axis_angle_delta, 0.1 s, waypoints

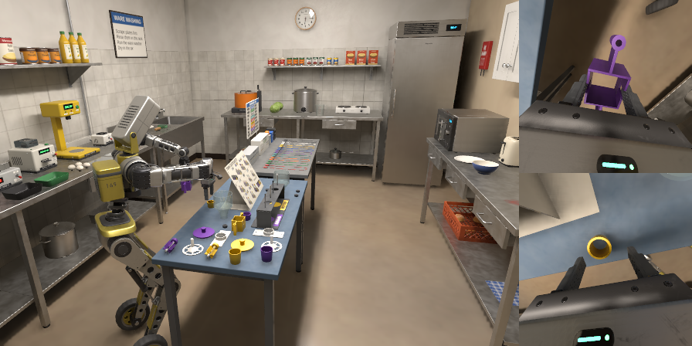R 486 48 81, -1 -1 -100, -72 -69 1, 76. L 440 309 100, 0 0 -100, -86 50 0, 60. Base. Camera -286 -1768 875, 50 80 -32, 84 -54 -2

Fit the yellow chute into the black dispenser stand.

right position: 1.2 0.5 -0.7; rotation: 0.37 -0.88 0.29 0.9
left position: 0.0 0.1 0.1; rotation: -0.98 -0.01 0.19 0.3; gripper: 5.0
base: 0.0 0.0 0.0
